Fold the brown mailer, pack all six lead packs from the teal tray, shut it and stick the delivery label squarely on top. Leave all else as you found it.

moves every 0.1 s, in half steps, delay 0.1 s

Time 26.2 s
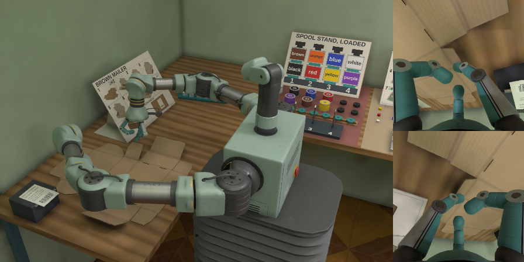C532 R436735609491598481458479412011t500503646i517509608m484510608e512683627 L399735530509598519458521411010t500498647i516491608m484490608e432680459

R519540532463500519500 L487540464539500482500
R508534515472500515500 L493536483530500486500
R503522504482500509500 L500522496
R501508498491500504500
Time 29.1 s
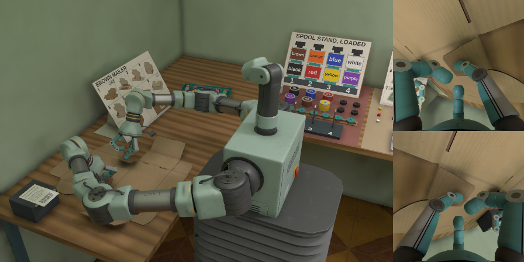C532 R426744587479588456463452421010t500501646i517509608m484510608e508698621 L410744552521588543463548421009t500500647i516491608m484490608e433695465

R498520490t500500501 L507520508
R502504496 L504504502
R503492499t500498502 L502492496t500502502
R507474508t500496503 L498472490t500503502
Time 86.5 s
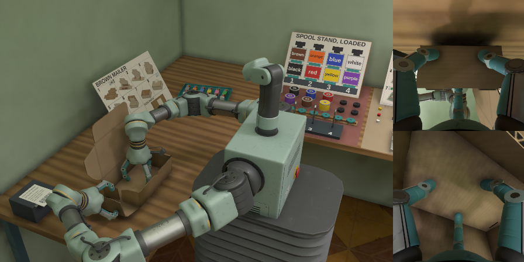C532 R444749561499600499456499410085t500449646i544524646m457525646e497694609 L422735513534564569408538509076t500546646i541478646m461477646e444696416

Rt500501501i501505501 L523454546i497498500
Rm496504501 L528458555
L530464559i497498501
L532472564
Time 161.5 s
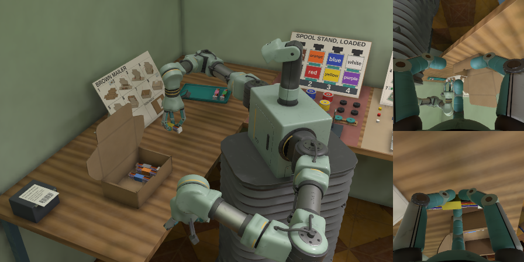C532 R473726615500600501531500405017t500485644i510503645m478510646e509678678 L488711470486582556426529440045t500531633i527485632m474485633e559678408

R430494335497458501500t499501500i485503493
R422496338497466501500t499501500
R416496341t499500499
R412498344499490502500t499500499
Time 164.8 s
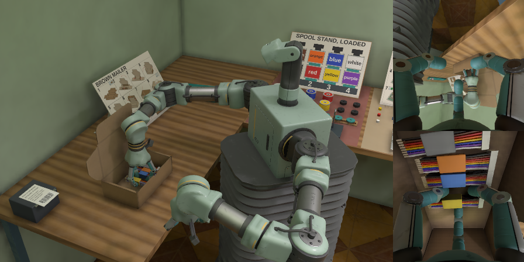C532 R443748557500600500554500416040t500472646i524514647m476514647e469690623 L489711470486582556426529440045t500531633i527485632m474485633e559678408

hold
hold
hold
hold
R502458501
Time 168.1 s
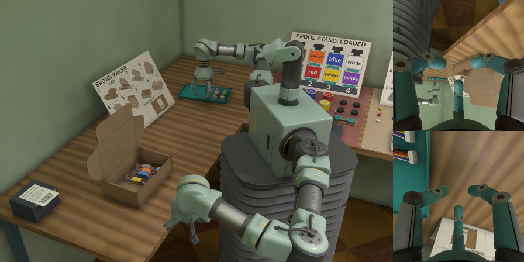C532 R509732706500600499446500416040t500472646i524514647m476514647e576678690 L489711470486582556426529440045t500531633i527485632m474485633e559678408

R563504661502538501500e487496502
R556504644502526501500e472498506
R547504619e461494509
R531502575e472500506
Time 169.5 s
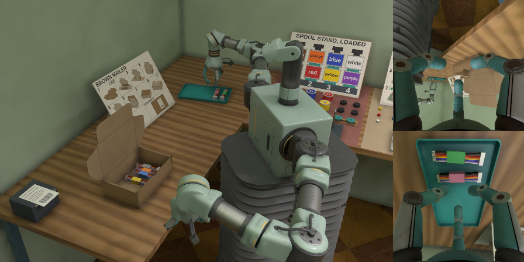C532 R521733739500600500430500429040t500472646i524514647m476514647e572676691 L489711470486582556426529440045t500531633i527485632m474485633e559678408

R501496498500502500500
hold
hold
hold
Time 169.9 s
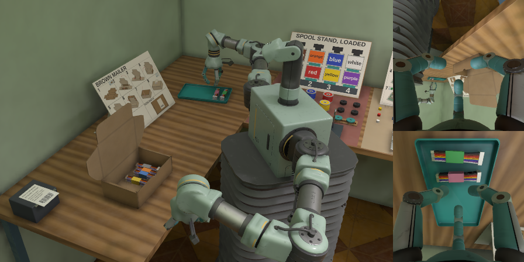C532 R521733739500600500429500429040t500472646i524514647m476514647e572676691 L489711470486582556426529440045t500531633i527485632m474485633e559678408

R517514493500498500500
R529530488
R533554488
R526564489500498500500
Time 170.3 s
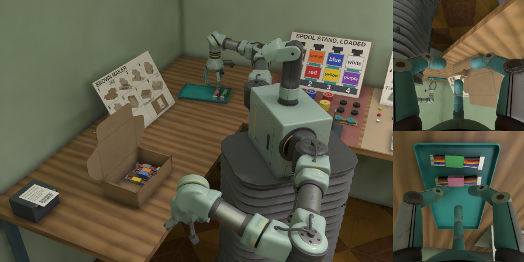C532 R523736738500600500430500429040t500472646i524514647m476514647e574677690 L488711470486582556426529440045t500531633i527485632m474485633e559678408

R514566494
R506558497
R503538499
hold
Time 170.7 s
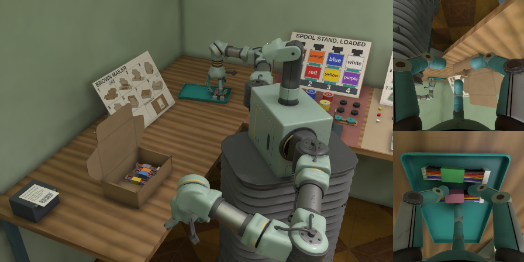C532 R525747737500600500430500428040t500472646i524514647m476514647e577683690 L489711470486582556426529440045t500531633i527485632m474485633e559678408

hold
Rt500504500i496498500m504498500
Ri495497500
R503496499t500504500i495497500m504498500
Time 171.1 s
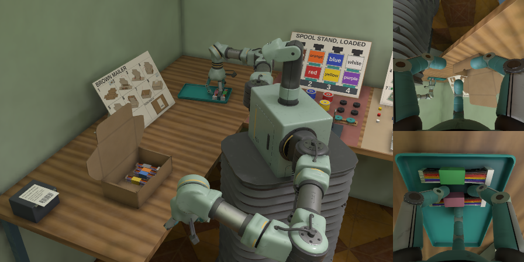C532 R525749737500600500430500428036t500475646i522513647m477513647e577684690 L489711470486582556426529440045t500531633i527485632m474485633e559678408

Rt500504500i495497500m504497500
Rt500504500i495497500m504497500
Rt500502500i495497500m500500499
Rt500499500i494497499m500500499
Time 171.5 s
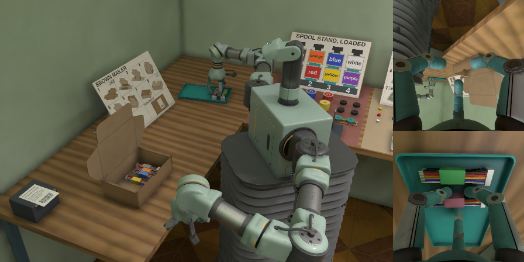C532 R526749737500600500430500428027t500478647i518509647m480512647e577684690 L489711470486582556426529440045t500531633i527485632m474485633e559678408

Ri493497499
Ri494497499
Rt500501500i498500499
Rt500506498i493497496m508496497
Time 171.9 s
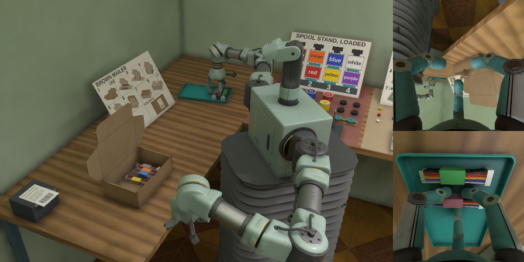C532 R526749737500600500430500428026t500477647i513506647m478512647e577684690 L489711470486582556426529440045t500531633i527485632m474485633e559678408

Rt500511496i487494492m514493494
Rt500513495i483492490m518491492
Rt500509496m518491491
Ri485497492m520490490
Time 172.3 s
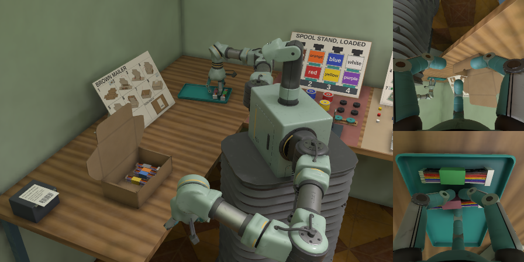C532 R526749737500600500430500428016t500486644i510501644m479511646e577684690 L489711470486582556426529440045t500531633i527485632m474485633e559678408

Ri485499494
Ri485500494m519491491
Ri485501494
hold
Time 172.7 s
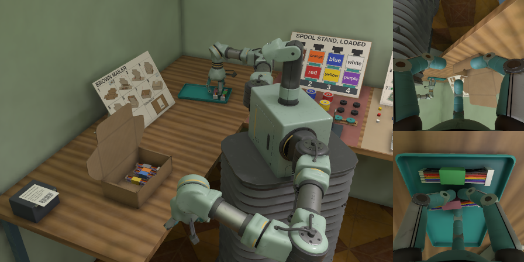C532 R526749737500600500430500428016t500486644i510501645m479511646e577684690 L489711470486582556426529440045t500531633i527485632m474485633e559678408

Rt500504498i484502493
hold
Ri484503493
hold
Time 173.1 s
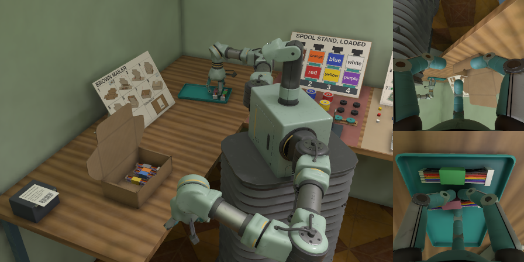C532 R526749737500600500430500428016t500486644i510502645m479511646e577684690 L489711470486582556426529440045t500531633i527485632m474485633e559678408

hold
R504496500i484503493
Rt500503499i483503493
Ri483504493
hold
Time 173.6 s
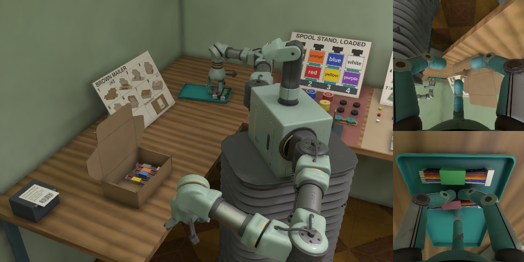C532 R526748737500600500430500428016t500486644i509502645m478511646e577684690 L489711470486582556426529440045t500531633i527485632m474485633e559678408

Rm520491490
hold
R501480498m521492490
R501450498e503482499
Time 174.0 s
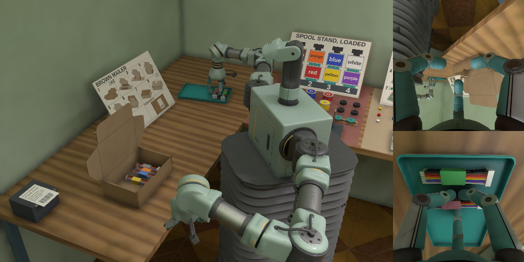C532 R526748737500600500430500428016t500486644i509503645m478510647e578684690 L489711470486582556426529440045t500531633i527485632m474485633e559678408

R499420493t499502499
R498400483
R488406462t499502499m522492490
R476426433t499502499i484503493
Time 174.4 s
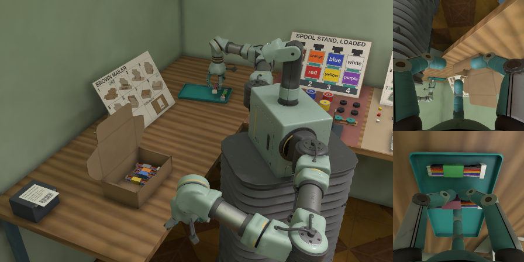C532 R526739736500600500430500428016t500486644i509503645m478511647e578679690 L489711470486582556426529440045t500531633i527485632m474485633e559678408

R461454401499494502500t499502499
R449476372498482504500t499502499m522492489e518504496
R441488352497468505500t499502499e510514498
R438492342497460505500t499501499e499520502
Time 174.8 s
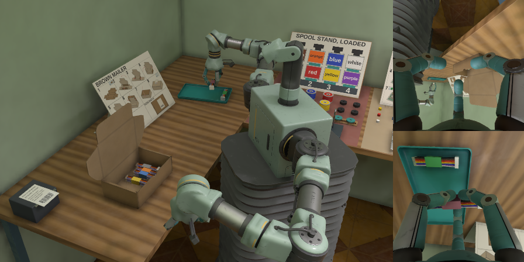C532 R520729723500600500433500426016t500486644i509503645m478511647e582674689 L489711470486582556426529440045t500531633i527485632m474485633e559678408

R437492339495456504500t499501499i484502493e481518506
R435492338495456504500t499501499e463516510
R435494338495456504500t499502500e448520514
R435494338497456505500t499502500m522493489
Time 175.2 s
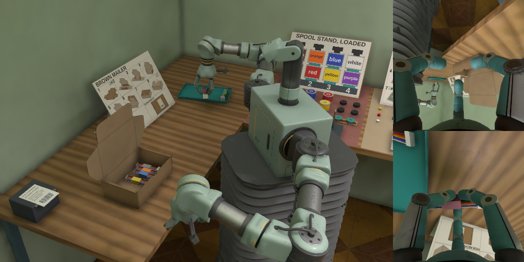C532 R509728697497600499452498412016t500485644i509503645m478511646e580677689 L489711470486582556426529440045t500531633i527485632m474485633e559678408

R434494340496456507500t499501500
R434494340495456506500t499501499
R434492340495456506500t499501499m522492489
R434492340495456504500t499501499
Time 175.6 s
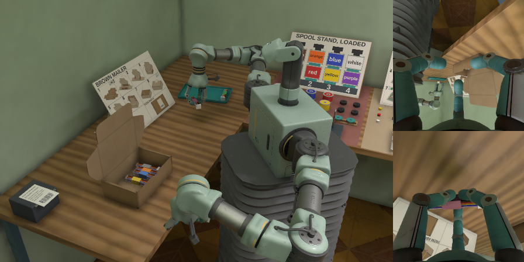C532 R498728670495600497475496403016t500486645i509503645m479511646e568680692 L489711470486582556426529440045t500531633i527485632m474485633e559678408

R434492340497456505500t499501500i485502493
R436494341497456505500t499501500
R436494341496456507500t499501500
R436494341495456506500t499501499
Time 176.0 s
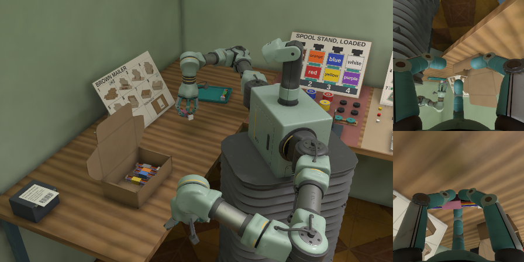C532 R487727644494600494500494400016t500485645i510503645m479511646e544680691 L488711470486582556426529440045t500531633i527485632m474485633e559678408

R434492340495456504500t499501499
R434492340497456505500t499501499e329490421
R433492339497456505500t499501499e333484405
R431494342496456507500t499501500
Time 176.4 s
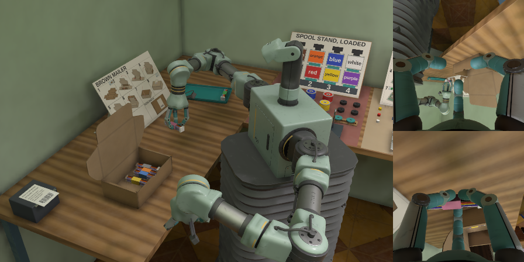C532 R475726617493599490525492404016t500485644i510502645m479511646e515679682 L489711470486582556426529440045t500531633i527485632m474485633e559678408

R426494342496458507500t499501500
R422496347497462505500t499501500
R416496348498472504500t499501499
R414498349t499501499
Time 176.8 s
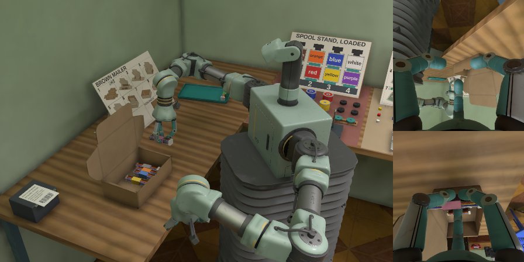C532 R463725591493599488548493413016t500485644i510502645m479511646e491677664 L489711470486582556426529440045t500531633i527485632m474485633e559678408

R414498349t499501499
R415498350t499501500
R423504366t499501500
R435518385t499501500
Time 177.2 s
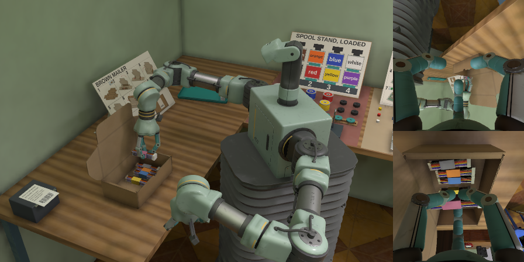C532 R448726566494599487554492416017t500485644i510502645m479511646e475676640 L488711470486582556426529440045t500531633i527485632m474485633e559678408

R452546419t499502499
R469578450t499502499
R485600477t499501499
R495604493t499501499
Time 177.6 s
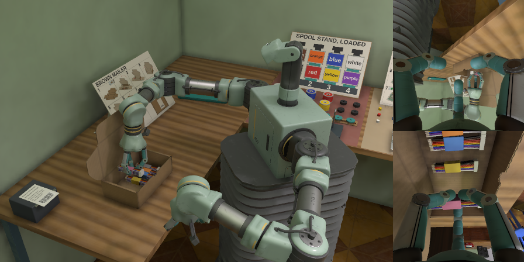C532 R439732549494599487554493416016t500486644i510502645m479511646e468679622 L489711470486582556426529440045t500531633i527485632m474485633e559678408

R503582504503500499500t499501500
R507550513509500496500t499501500
R510522521518500491500t499501500
R512508524522500489500t499502499
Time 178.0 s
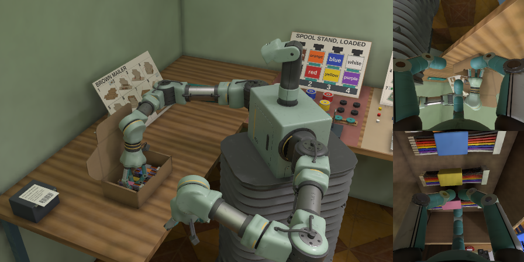C532 R439747548494599488554493416016t500485644i510502645m479511646e468688621 L489711470486582556426529440045t500531633i527485632m474485633e559678408

R511502522519500490500t499501500i493500497m512496496
Rt500499500i499500500m501500500
R505498507505500498500t500498500i501501500m499501500
R503498504t500497500i502502500m498501500
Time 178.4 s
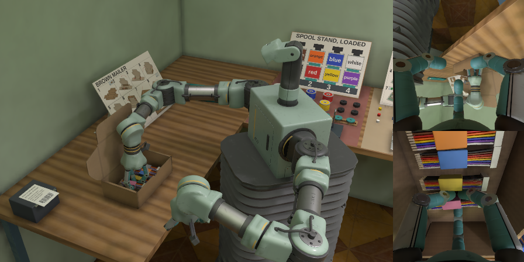C532 R440748552500600499554499416018t500485645i510502645m478512647e467685618 L489711470486582556426529440045t500531633i527485632m474485633e559678408

Rt500496500i503503500m498501499
Rt500492501i510508501m494504500
Rt500492501i512509501
Rt500493501i509508501m498502500
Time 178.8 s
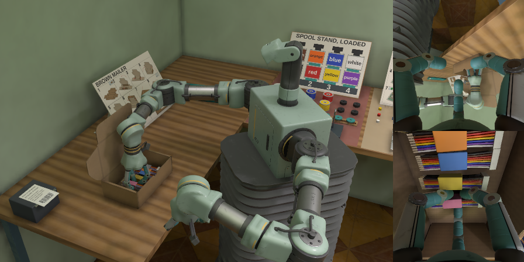C532 R440748552500600500554500416027t500480645i515505645m475514646e467685617 L489711470486582556426529440045t500531633i527485632m474485633e559678408

Rt500496501m502499500
Rm504498500
hold
Ri501501500
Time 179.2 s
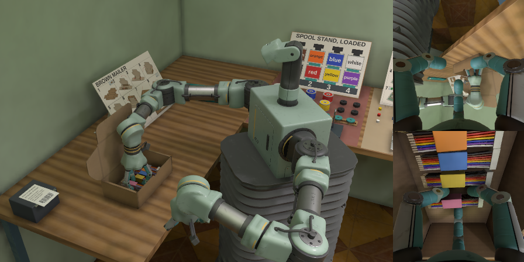C532 R440748552500600500554500416040t500473646i523513646m474515647e467685617 L489711470486582556426529440045t500531633i527485632m474485633e559678408

hold
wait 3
R502500505
hold
hold
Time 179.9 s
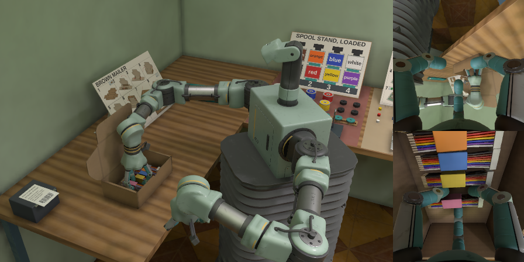C532 R440748552500600500554500416040t500473646i524514646m476514647e467685617 L489711470486582556426529440045t500531633i527485632m474485633e559678408

hold
hold
hold
hold
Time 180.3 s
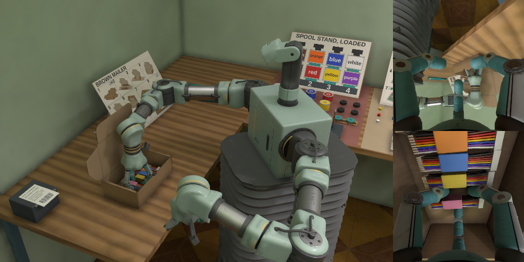C532 R440749552500600500554500416040t500473646i524514646m476514647e468685618 L489711470486582556426529440045t500531633i527485632m474485633e559678408

R502458501
R503420504
R505386507500500500500
R512384520
R527408543
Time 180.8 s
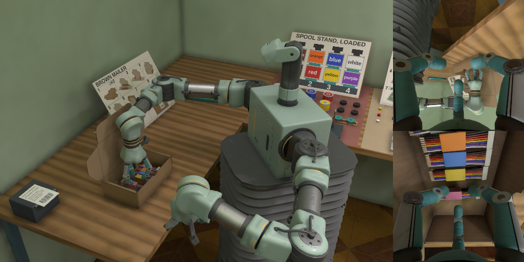C532 R440739553500600500554500416040t500473646i524514646m476514647e467679618 L489711470486582556426529440045t500531633i527485632m474485633e559678408

R543436570
R561466604
R576484627
R586492643500512500500
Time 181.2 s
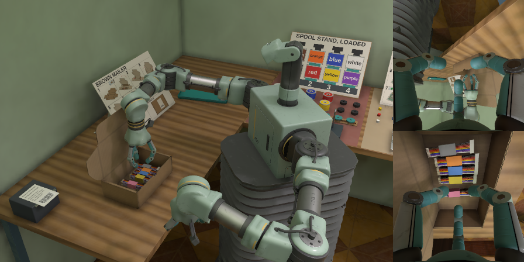C532 R446727562500600500554500416040t500473646i524514646m476514647e471672628 L489711470486582556426529440045t500531633i527485632m474485633e559678408

R592498649500522500500
R591498651501534498500
R590500652501538498500
R585502654501540498500
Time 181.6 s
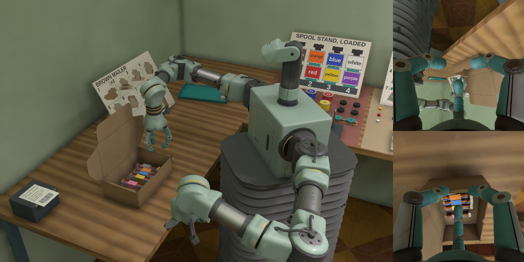C532 R460726586499600500545500411040t500473646i524514646m476514647e482673653 L489711470486582556426529440045t500531633i527485632m474485633e559678408

R582504655501540498500
R577506655501540498500
R575506656501540498500
R575506656501540498500
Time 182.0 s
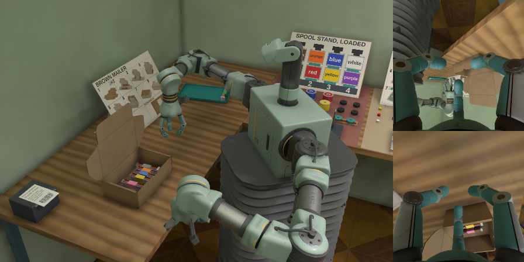C532 R474727611499600500524500403040t500473646i524514646m476514647e504676675 L489711470486582556426529440045t500531633i527485632m474485633e559678408

R575506656501540498500
R576506654500540500500
R575506656500540500500e675528541
R575504656500540500500e670528525
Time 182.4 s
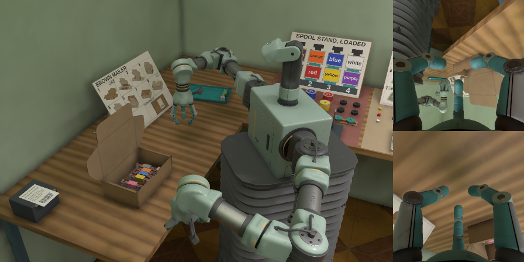C532 R486728637500600499501499400040t500473646i524514646m476514647e533680689 L489711470486582556426529440045t500531633i527485632m474485633e559678408

R575504656503540499500
R576504654503540499500
R576508654503540499500
R575506656503540499500e613500486
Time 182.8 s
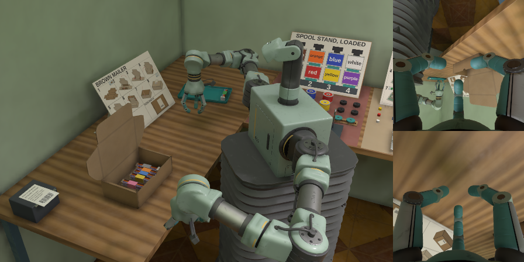C532 R498729663500600499478499402040t500473646i524514646m476514647e561684692 L489711470486582556426529440045t500531633i527485632m474485633e559677408

R573504655502540501500
R573504655502540501500
R573504655500540500500
R575504656501540498500e545492487
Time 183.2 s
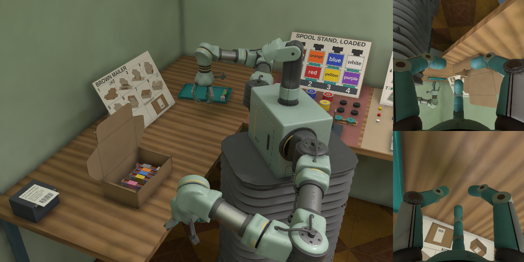C532 R509731689499600499456499410040t500473646i524514646m476514647e579684689 L489711470486582556426529440045t500531633i527485632m474485633e559678408

R573504655503540499500e529490492
R573506655503538499500e513492496
R571506650503534499500e496488503
R565504635502524501500
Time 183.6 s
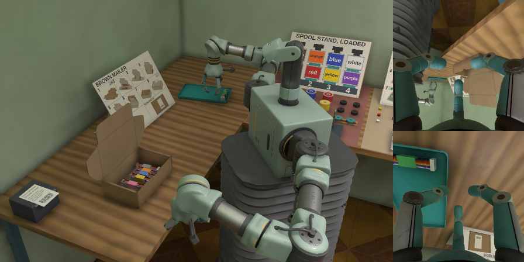C532 R521732715500600499437499422040t500473646i524514646m476514647e586682688 L489711470486582556426529440045t500531633i527485632m474485633e559678408

R553502611
R533502571
R516498535503500499500
hold
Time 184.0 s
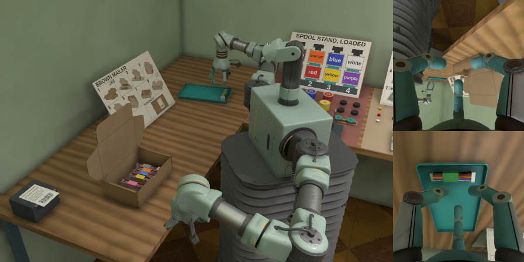C532 R531733735499600499429499430040t500473646i524514646m476514647e583680688 L489711470486582556426529440045t500531633i527485632m474485633e559678408

hold
hold
hold
hold
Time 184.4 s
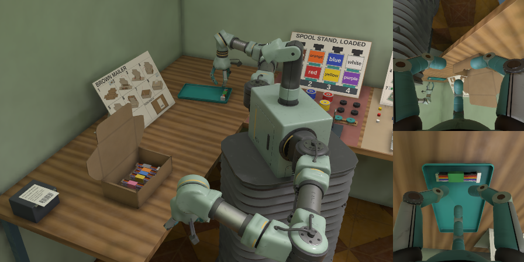C532 R531733736500600500429500429040t500473646i524514646m476514647e583680689 L489711470486582556426529440045t500531633i527485632m474485633e559678408

hold
R500496496
hold
hold
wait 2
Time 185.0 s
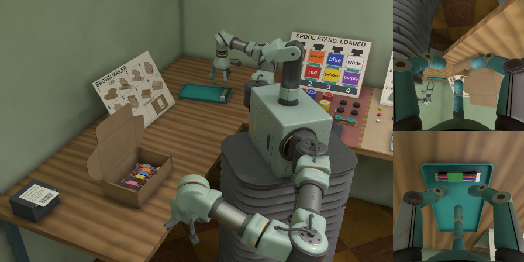C532 R531733736500600500429500429040t500473646i524514646m476514647e583680689 L489711470486582556426529440045t500531633i527485632m474485633e559678408

R518514496
R531532492
R537554490
R527564491
R516566495e509546496
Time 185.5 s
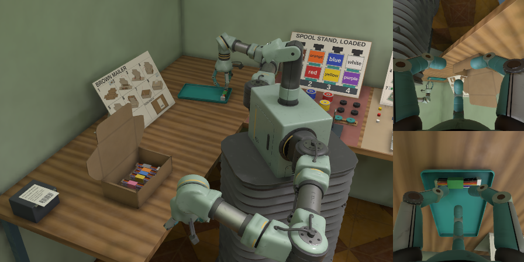C532 R535737735500600500429500429040t500473646i524514646m476514647e586682687 L488711470486582556426529440045t500531633i527485632m474485633e559678408

R506558497e502546496
R503538499e499534497
Re497512501
R503504499
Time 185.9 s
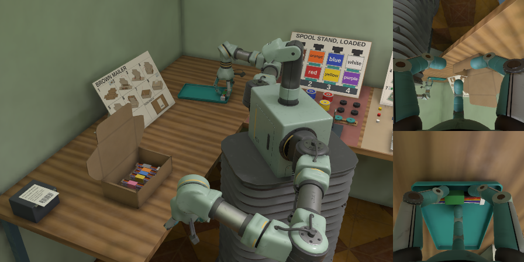C532 R536748734500600500429500429040t500473646i524514646m476514647e588689687 L488711470486582556426529440045t500531633i527485632m474485633e559678408

Rt500504500i497498500m504498500
hold
Rt500504500i497498500m505498500
Rt500504500i496498500m505498500
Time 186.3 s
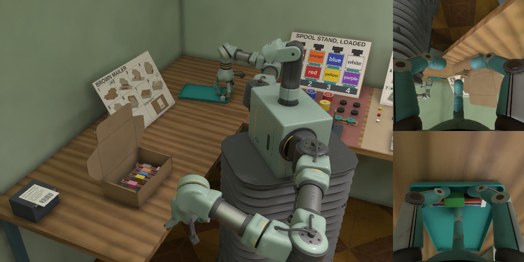C532 R536749735500600500429500429034t500475646i522513646m478512647e588689687 L489711470486582556426529440045t500531633i527485632m474485633e559678408

Rt500504500m504498500
Rt500499500i496498500m500499500
Rt500499500i496498500m500500499
Ri495497500
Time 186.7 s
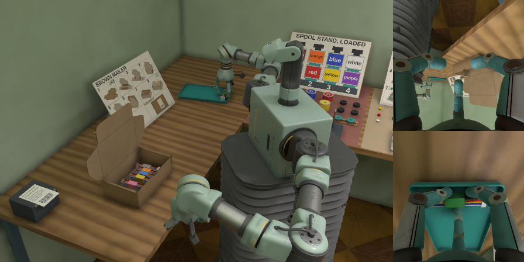C532 R536749735500600500429500429029t500478647i519511647m480512647e588689687 L489711470486582556426529440045t500531633i527485632m474485633e559678408

Ri495497500
Ri495497500
Ri494497499m501500500
Ri494497499
